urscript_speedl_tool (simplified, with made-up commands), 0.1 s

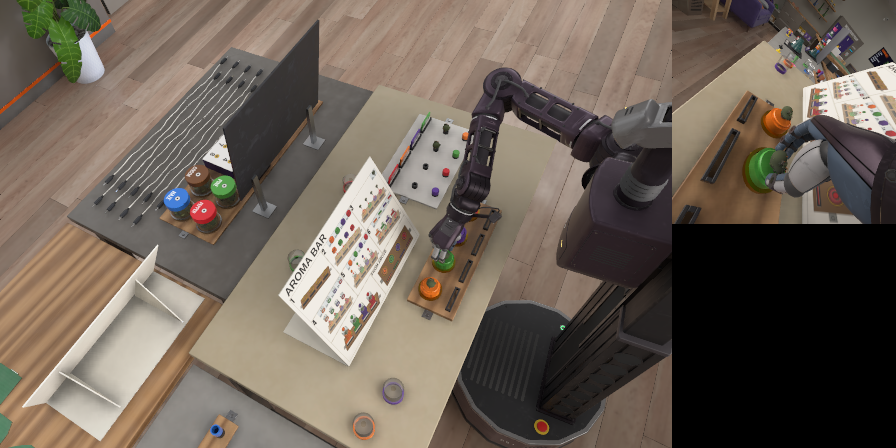R 194 1138 640, 1 100 0, -70 1 -72, 28, tips 13 18 105, 20 59 106, 6 58 105, -9 36 48, -19 35 44. Base. Camera 1201, -7 83 55, 100 8 0

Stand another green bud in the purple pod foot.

speedl(in_tool([0.000, 0.000, 0.000, 0.00, 0.00, 0.00]), a=5)
rq_move(160)
set_thumb([0.000, 0.000, 0.000])
set_index([0.000, 0.012, 0.000])
set_middle([0.000, 0.012, 0.000])
set_ring([0.000, -0.020, 0.020])
set_little([0.000, 0.000, 0.000])
set_base([0.000, 0.000, 0.00])
